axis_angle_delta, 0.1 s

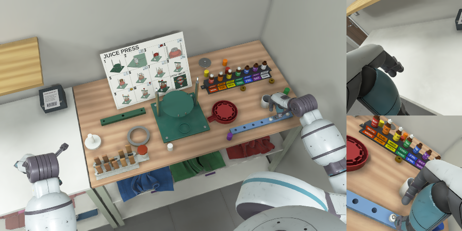R 72 -812 83, 1 0 -100, 63 -78 1, 13, tips 21 34 153, 23 82 154, 9 54 92. L 808 -33 291, 0 0 -100, -100 0 0, 119, tips 21 14 152, 30 -130 154, 6 -130 154. Base. Camera 157 163 1406, 23 -48 -84, -91 -41 -1

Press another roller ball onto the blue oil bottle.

right position: 0.0 -0.1 -0.4; rotation: 0.90 0.44 0.02 0.1; thumb: 0.0 0.0 0.0; index: 0.0 0.0 0.0; middle: 0.0 -0.1 0.0
left position: 0.0 0.0 0.0; thumb: 0.0 0.0 0.0; index: 0.0 0.0 0.0; middle: 0.0 0.0 0.0
base: 0.0 0.0 0.0
